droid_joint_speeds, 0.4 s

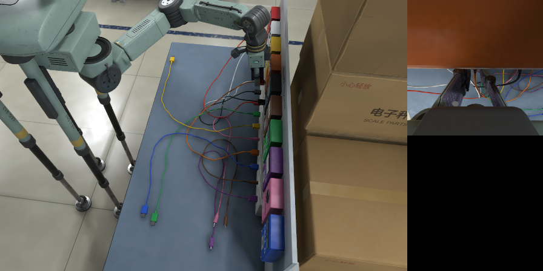R joints -57 102 74 90 -96 -98 -36, 782 100 185, 18 0 -98, 1 -100 0, 19. Torso joints 617. Base. Camera 693 -717 975, -8 56 -82, 99 14 0

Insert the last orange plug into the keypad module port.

[0.03, -0.01, 0.01, -0.05, 0.04, 0.03, 0.03, 1.00, 0.000, 0.000, 0.000, 0.000]
